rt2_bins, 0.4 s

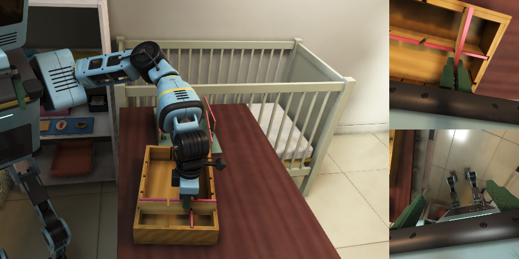R 364 21 404, 0 0 -100, 0 -100 0, 110. L 603 370 100, 0 0 -100, 77 -64 0, 4. Base. Camera 1026 -36 772, -58 57 -58, 66 75 7

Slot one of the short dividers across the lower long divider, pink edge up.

0 128 128 128 128 128 128 0 128 128 115 128 128 128 255 128 128 128
